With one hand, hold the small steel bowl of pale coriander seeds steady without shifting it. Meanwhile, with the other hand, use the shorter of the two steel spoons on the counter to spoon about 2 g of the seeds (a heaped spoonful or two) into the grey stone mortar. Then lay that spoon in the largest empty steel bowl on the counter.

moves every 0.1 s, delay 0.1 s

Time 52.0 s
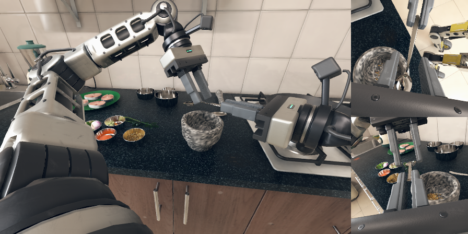C531 R527536325430511570571500571008e594559226 L518539334543579456429500429032e431525337

L501503499
L500501499
hold
L500499500500500500468
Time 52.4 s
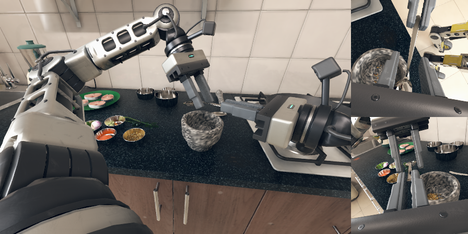C531 R527536325430511570571500571008e594559226 L519540333543579456429500429032e431525337

hold
L500500500
hold
hold
hold
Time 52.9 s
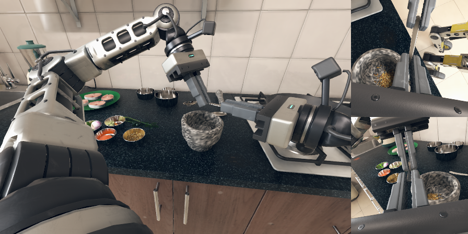C531 R527537325430511570571500571008e594559226 L519540333543579456429500429005e431525337

R500500500500500500524
hold
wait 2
R501499499
R504499496
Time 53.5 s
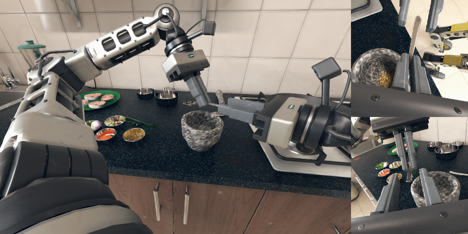C531 R527536325430511570571500571032e594559226 L519540333543579456429500429005e431525337

R510498490
R516498484
R520494477 L500500503500499500500
R521488471 L500502509500496499500
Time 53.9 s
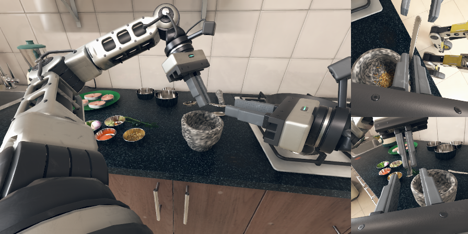C531 R531536321430511570571500571032e596560222 L519540333543579456429500429005e431525337

R520483468 L499504520500492499500
R518481468 L498507533500486498500
R514483473 L497509542500482497500
R509488482 L496510548500479497500
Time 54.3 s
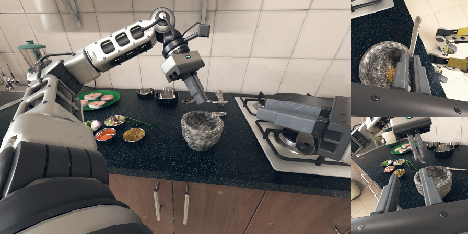C531 R540529308430511570571500571032e602558211 L518542341550578462438501421005e430528337

R504494490 L495510551500478497500
R502498497 L494511552500478497500
L492511551501478497500
L491511551501478497500
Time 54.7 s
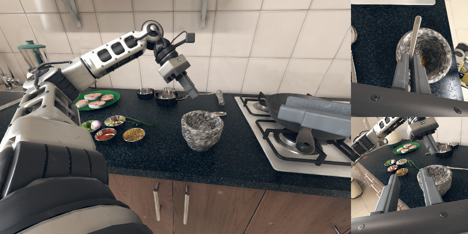C531 R542526302430511570571500571032e604557206 L516546362563575479465502406005e427532335

L491510551500478497500
L491510551500479497500
R500500500 L490510551500479497500
L488510551500478497500
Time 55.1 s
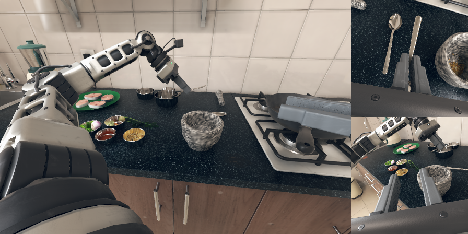C531 R542526302430511570571500571032e604557207 L512551384570572500497503400005e426533335

L487509551501478497500
L486510551501479497500
L486510550500479497500
L485510550500478497500
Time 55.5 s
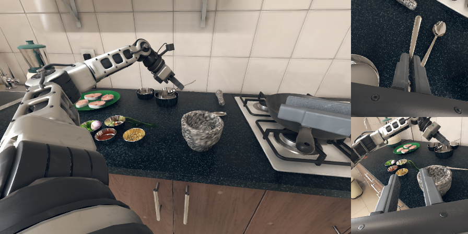C531 R542526302430511570571500571032e604557207 L507555406569569522528503404005e428531336

L484509548501479498500
L485509545501480498500
L488507536500484498500
L492505524500489498500
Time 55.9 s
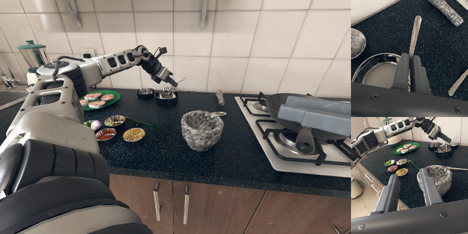C531 R542526302430511570571500571032e604557207 L500559427562566542556501417005e434527339

L495503513501494499500
L498501506
hold
hold
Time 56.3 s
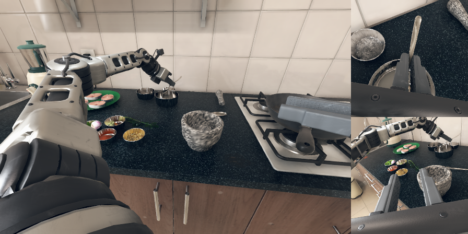C531 R542526302430511570571500571032e604557207 L497561434558565549564500423005e437526340

hold
L499504498
L498509497
L496516495
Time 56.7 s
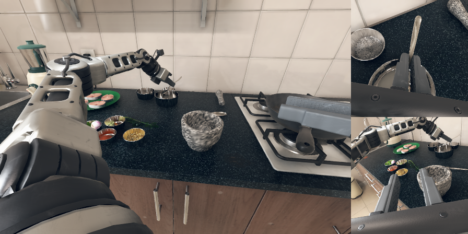C531 R542526302430511570571500571032e604557207 L497562433558565549564500423005e437526340

L495521494
L494523493
L495520494
L496515496
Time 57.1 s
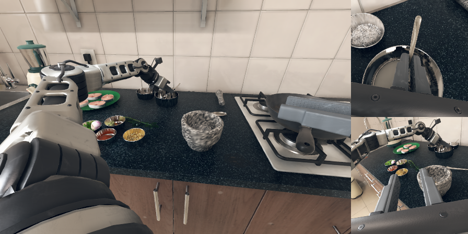C531 R542526302430511570571500571032e604557207 L495572431558565549564500423005e432530338

L498510498499500500500
L499506499
L499503500500500500521
hold
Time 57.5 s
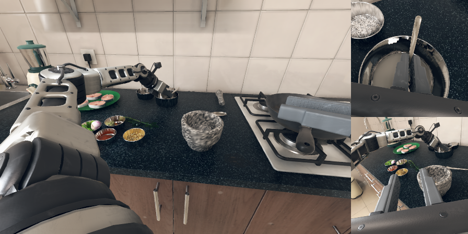C531 R542526302430511570571500571032e604557207 L494574430558565549564500423005e432531338

hold
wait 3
L499497499
L498494497
L495488495
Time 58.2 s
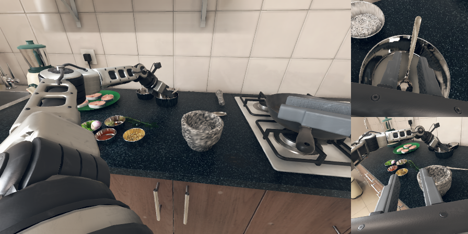C531 R542526302430511570571500571032e604557207 L494574430558565549564500424026e431531338

L492483494
L490478492
L490474491
L488467489
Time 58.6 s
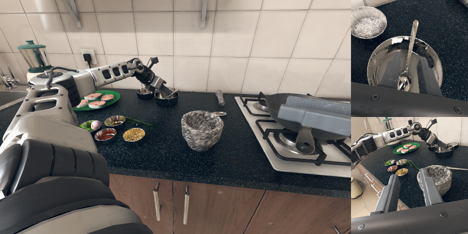C531 R542526302430511570571500571032e604557207 L491567427558565549564500423026e427534336

L486462488
L486461488
L488465490
L492475493
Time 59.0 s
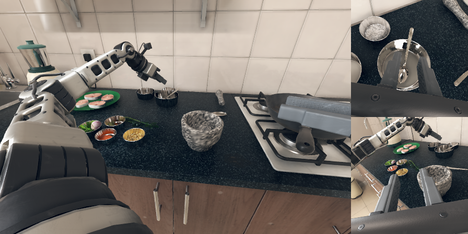C531 R542526302430511570571500571032e604557207 L485552422558565549564500424026e423538333

L495485496
L498493498
hold
hold
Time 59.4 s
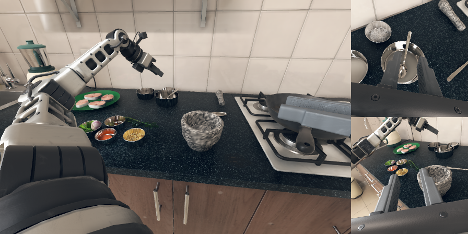C531 R542526302430511570571500571032e604557207 L482544420558565549564500424026e423537333

L500500500
hold
hold
hold
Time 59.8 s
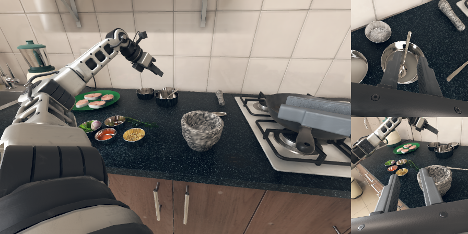C531 R542526302430511570571500571032e604557207 L482544420558565549564500423026e423537333

hold
hold
hold
hold
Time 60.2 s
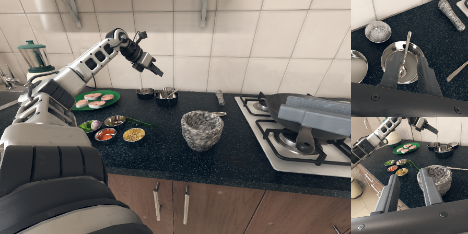C531 R542526302430511570571500571032e604557207 L482544420558565549564500423026e423537333

done
